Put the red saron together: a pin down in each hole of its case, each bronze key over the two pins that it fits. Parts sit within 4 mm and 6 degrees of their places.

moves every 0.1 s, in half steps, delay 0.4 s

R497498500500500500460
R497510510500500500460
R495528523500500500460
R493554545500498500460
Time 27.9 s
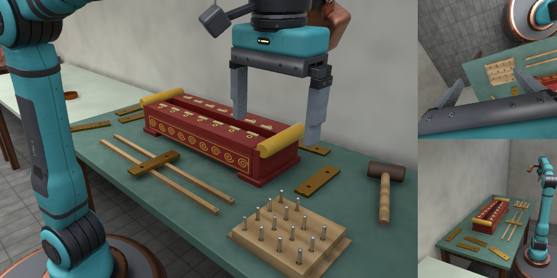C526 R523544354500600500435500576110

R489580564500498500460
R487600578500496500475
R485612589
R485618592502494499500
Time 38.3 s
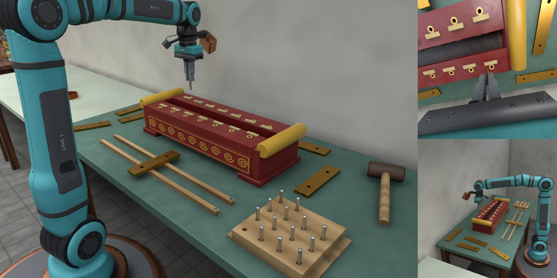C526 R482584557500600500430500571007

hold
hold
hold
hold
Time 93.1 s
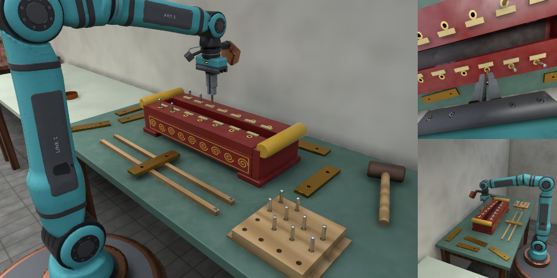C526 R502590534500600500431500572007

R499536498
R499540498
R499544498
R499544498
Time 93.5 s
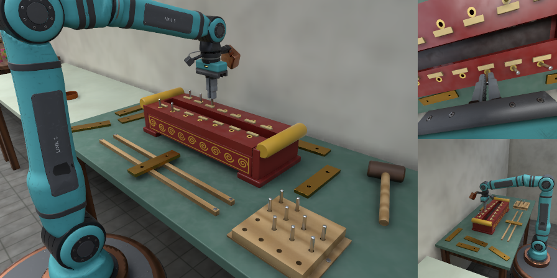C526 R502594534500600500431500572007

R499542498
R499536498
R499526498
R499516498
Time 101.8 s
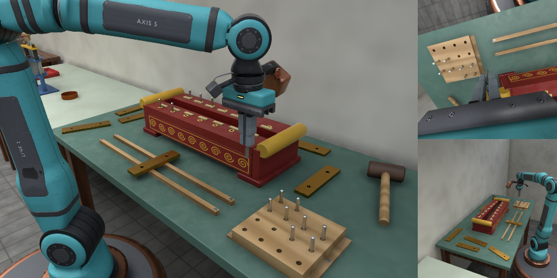C526 R521583423500600499431501572007

R430500646
R430500646
R430500646
R430500646
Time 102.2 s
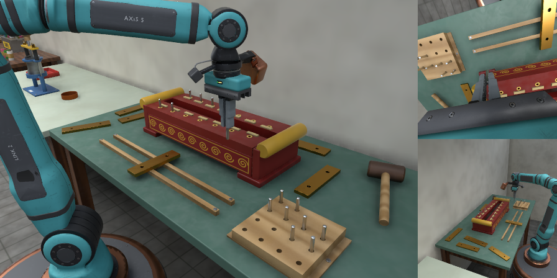C526 R511581445500600499431501572007

R431502648
R431504648
R431506648
R431508645
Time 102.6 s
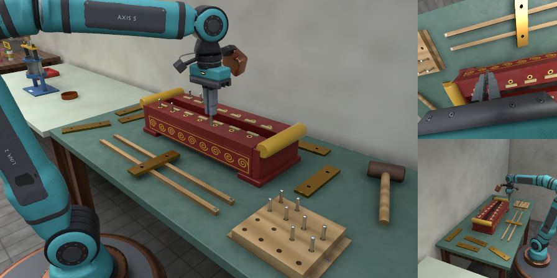C526 R500581467500600499431501572007

R433512641
R441516623
R450522602
R463526573
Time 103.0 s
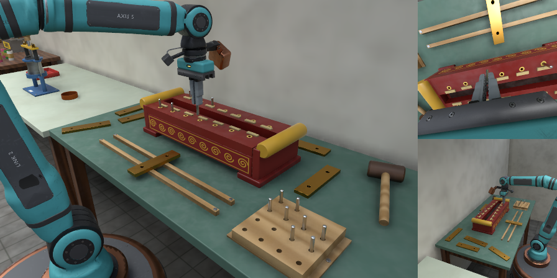C526 R490582489501600499431501572007

R478530545
R489528523
hold
hold
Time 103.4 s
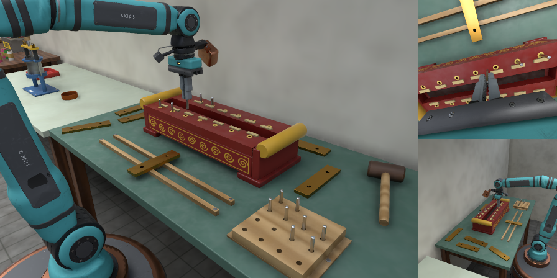C526 R482584508500600499431501572007

hold
hold
hold
hold
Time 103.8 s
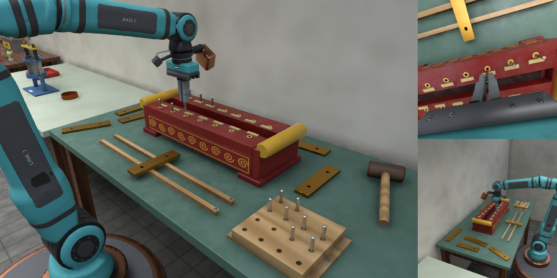C526 R480588512500600500431500572007

hold
R500500500
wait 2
R499508498
R498516497
R498524497
R499526498
R499528498
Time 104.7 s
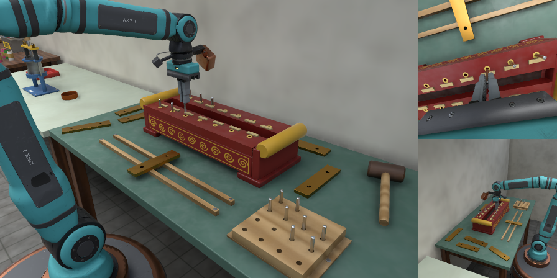C526 R480589512500600500431500572007

R499530498
R499532498
R499536498
R499542498
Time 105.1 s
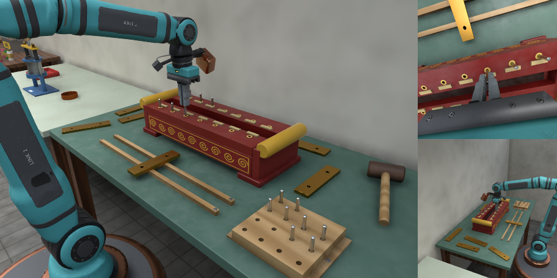C526 R480592512500600500431500572007

R499544498
R499544498
R499542498
hold
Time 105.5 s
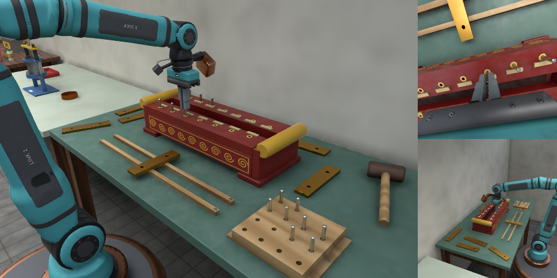C526 R480595512500600500431500572007

hold
R499516498
R499508498
R499502498
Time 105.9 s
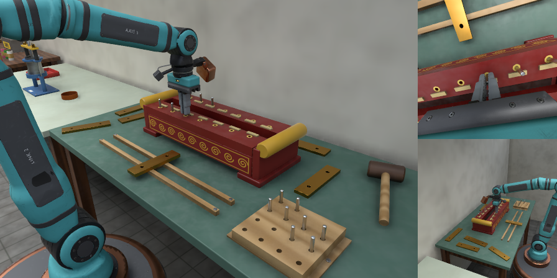C526 R480599512500600500431500572007

R499498498
R499496498
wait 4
R499496498500500500515
hold
hold
hold
R497494500
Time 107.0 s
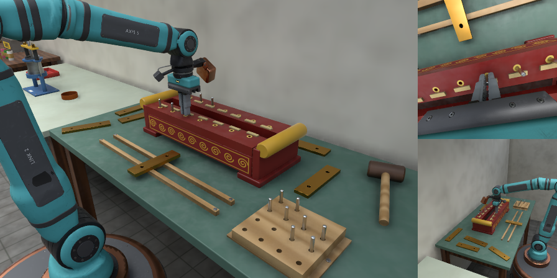C526 R480599512500600500431500572010

R497476500
R499450498
R501426492
R507412483
R519420457
R532438431
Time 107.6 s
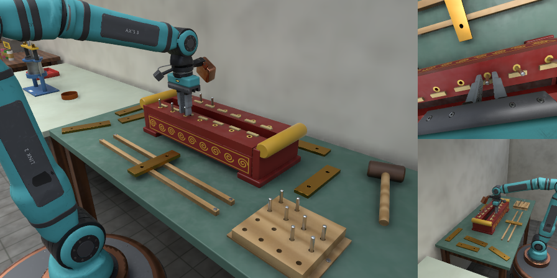C526 R480598512500600500431500572022

R548462402
R557480381
R564492369
R565496363
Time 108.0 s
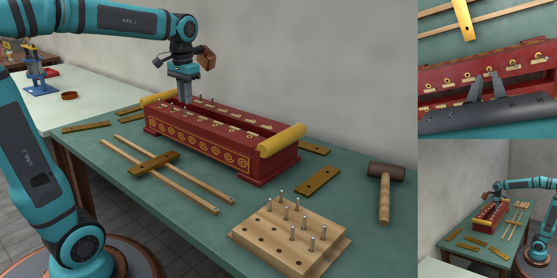C526 R481587510500600500431500572022

R565498360
R567500359
R567500359
R568500358
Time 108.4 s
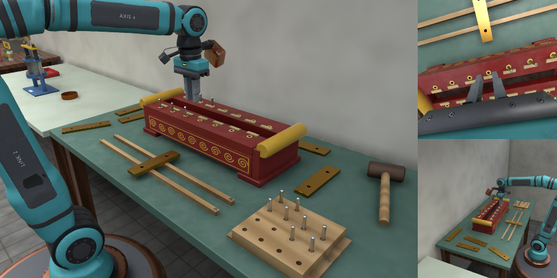C526 R489583494500600501431499572022

R568500358
R568500358
R567500359
R567498359
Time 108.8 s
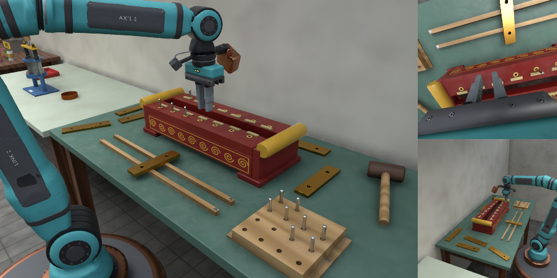C526 R498582476500600501431499572022

R567498359
R567500359
R567502359
R567504359
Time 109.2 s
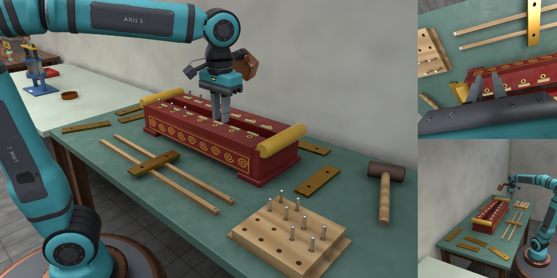C526 R508582455500600501431499572022

R567510359
R568516361
R566526362
R566536365
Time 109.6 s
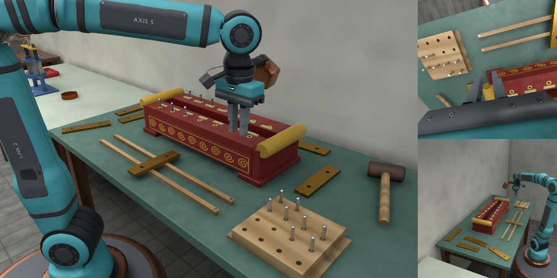C526 R519582432500600501431499572022

R560554371
R557572381
R548594399
R538610419
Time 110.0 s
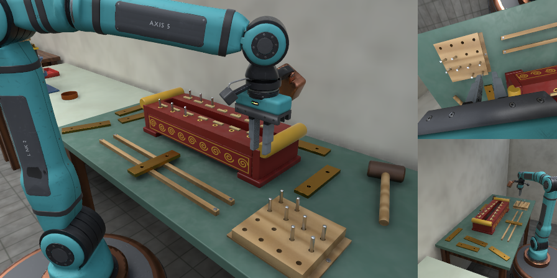C526 R530584411500600501431499572022

R525612445
R514604468
R506584484
R501568494
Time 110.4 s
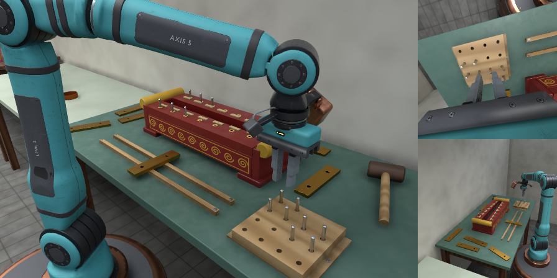C526 R539594392500600501431499572022

R499552498
R497542500
R497526500
hold
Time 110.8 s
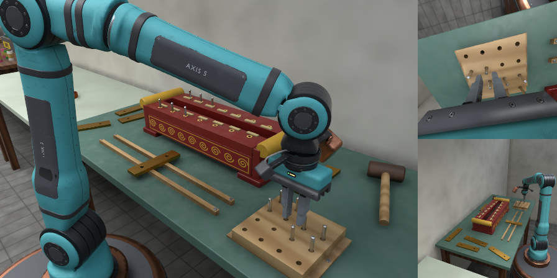C526 R542610385500600500431499572022

R498504501
hold
hold
hold
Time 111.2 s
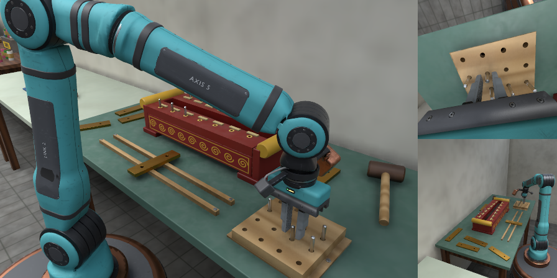C526 R542618385500600500431500572022

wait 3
R496496501
hold
hold
R497496500500500500478
hold
hold
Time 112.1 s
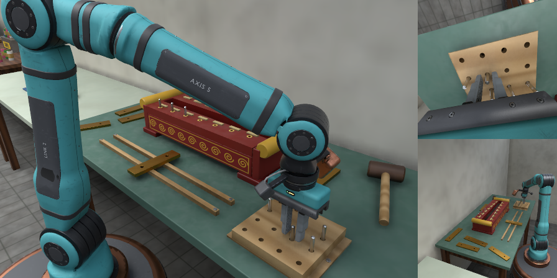C526 R543619385500600500431500572022

R498498501
R498486501
R498466501
R497434502
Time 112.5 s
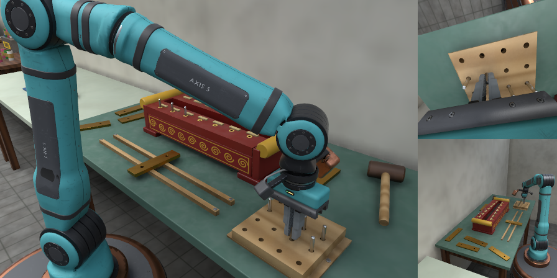C526 R542619385500600500431500572007

R496406505
R493384517
R489372537
R483374566
R479388594
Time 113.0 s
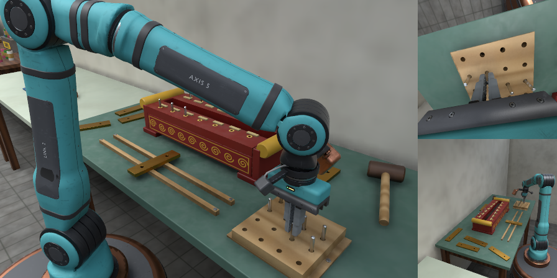C526 R542615385500600500431500572007

R473406617
R469428632
R466446642
R465462648
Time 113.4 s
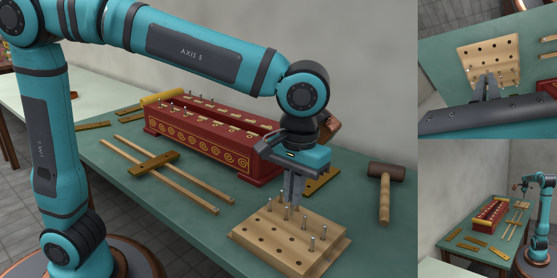C526 R541598390500600500431500572007

R463474652
R464484653
R463490654
R463496654
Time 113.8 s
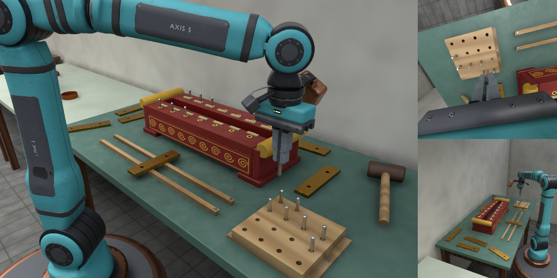C526 R538585408500600499431500572007

R463498654
R463498654
R464498656
R464500656
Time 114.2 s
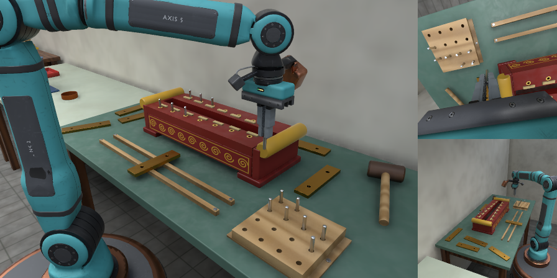C526 R533582431500600499431500572007

R464500656
R464500656
R465500655
R465502655
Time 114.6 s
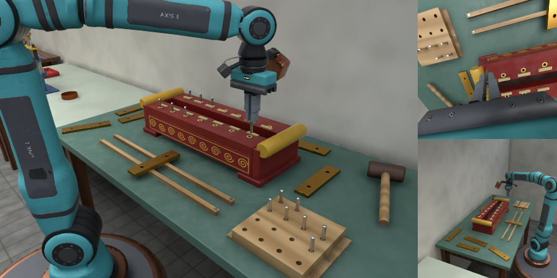C526 R528582454500600499431501572007

R465504655
R464504656
R464508653
R467512646
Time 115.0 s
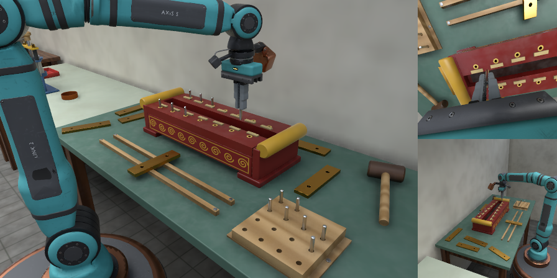C526 R522582478500600499431501572007

R470516630
R475520606
R483526576
R490530544
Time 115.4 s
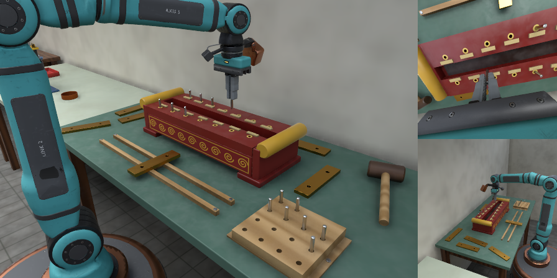C526 R517582501500600499431501572007

R495526521
hold
hold
hold
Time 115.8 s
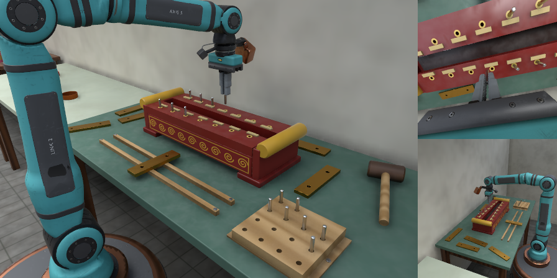C526 R514585519500600500431500572007

hold
hold
hold
R499498498
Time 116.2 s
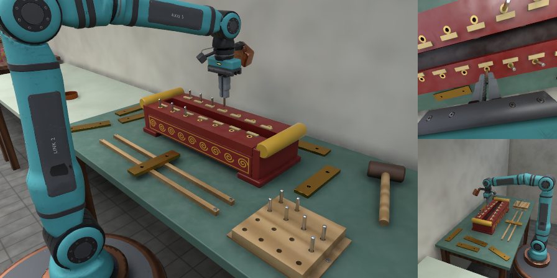C526 R513589522500600500431500572007

hold
R499500498
hold
hold
R499498498
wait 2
R499508498
R500518500
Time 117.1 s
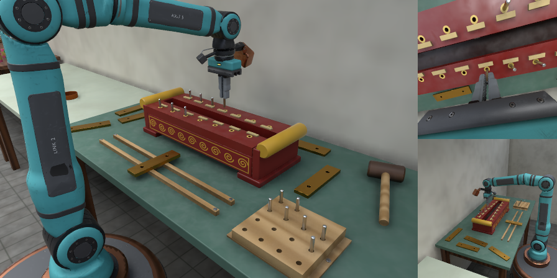C526 R513589522500600500431500572007

R500528500
R500532500
R499532498
R499534498
R499540498
R499546498
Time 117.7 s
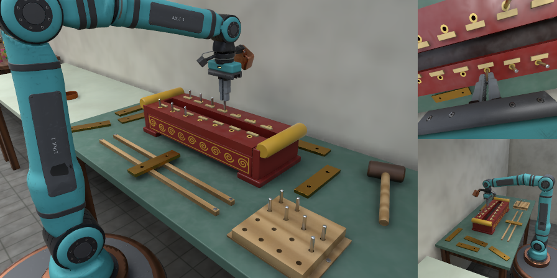C526 R513592522500600500431500572007

R499548498
R497546500
R497538500
R497528500
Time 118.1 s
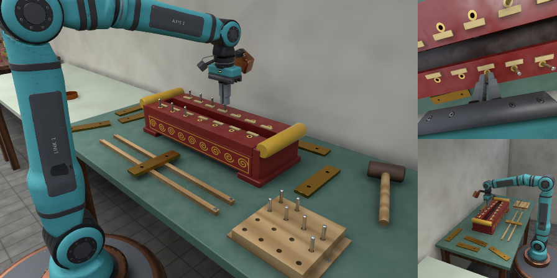C526 R513595522500600500431500572007

R497514500
R497506500
R499500498
R499496498
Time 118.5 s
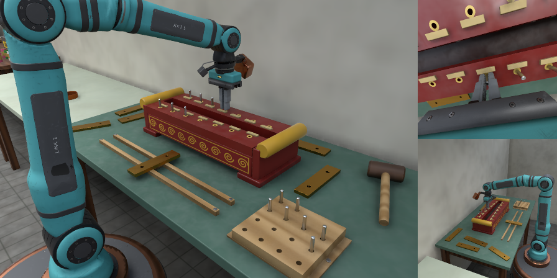C526 R514599522500600500431500572007

R499494498
hold
hold
hold
R497494500500500500515
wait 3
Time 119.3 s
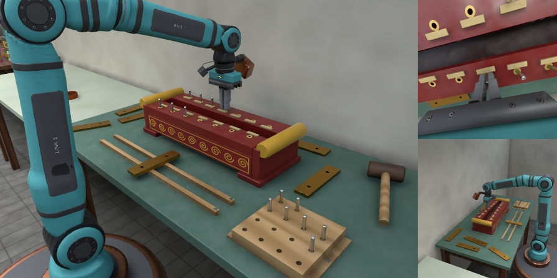C526 R514599522500600500431500572007

R499486498
R499462498
R501434494
R501412487
R507412465
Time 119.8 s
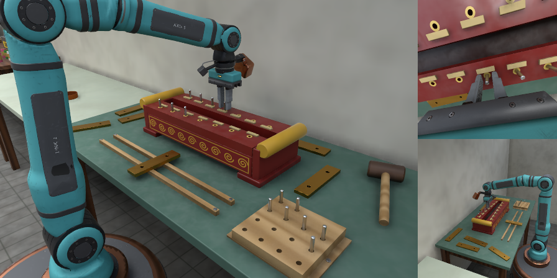C526 R513599522500600500431500572022

R514430434
R524454399
R532476372
R535488357
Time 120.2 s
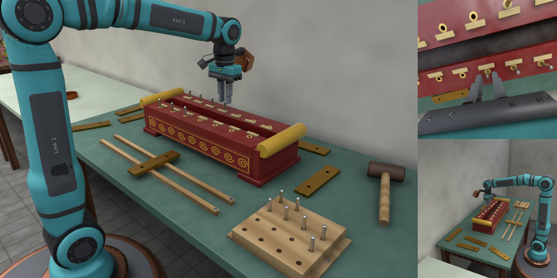C526 R514592521500600500431500572022

R537494348
R537498346
R538498343
R538498343
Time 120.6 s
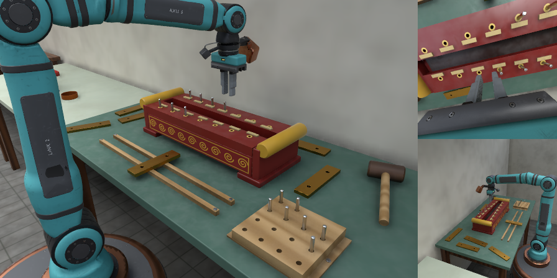C526 R517583509500600500431500572022

R538500343
R538498343
R538498343
R538498343
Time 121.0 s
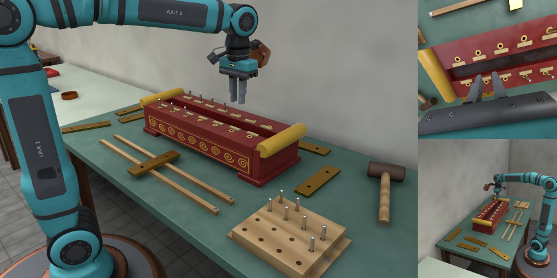C526 R522582486500600501431499572022

R538498343
R538498343
R538498343
R539500345
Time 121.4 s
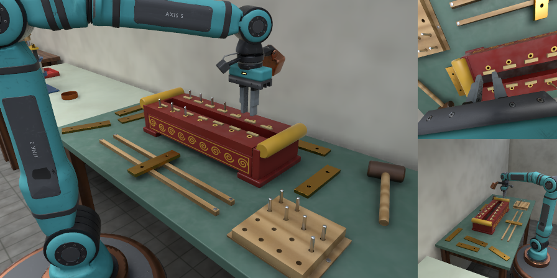C526 R528582463500600501431499572022

R539502345
R539504345
R538508343
R536516344
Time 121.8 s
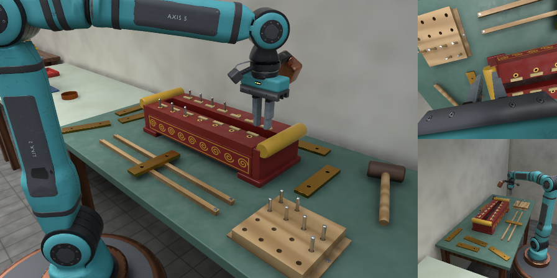C526 R534582439500600501431499572022

R537526346
R536540351
R534558358
R530578370
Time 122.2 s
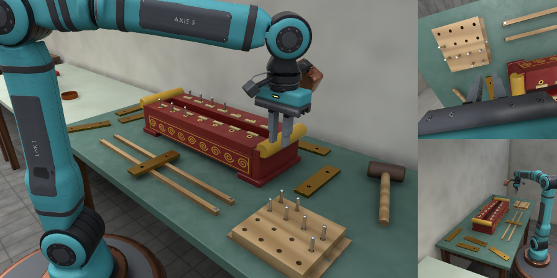C526 R540583416500600501431499572022

R526600388
R518612416
R512614445
R506600471
